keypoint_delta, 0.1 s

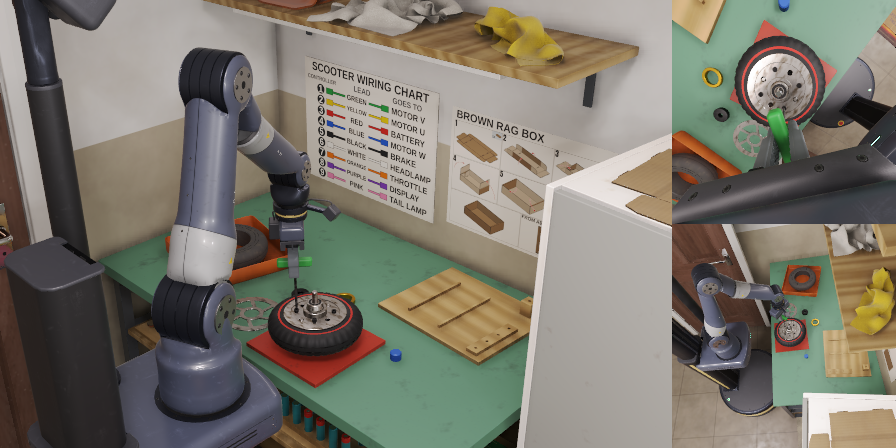R -94 871 1508, 1 100 1, 5 1 -100, 15. Base. Camera 1060, 0 45 89, 100 1 0

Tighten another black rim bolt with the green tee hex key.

R501500498490500482507500519 B500500500
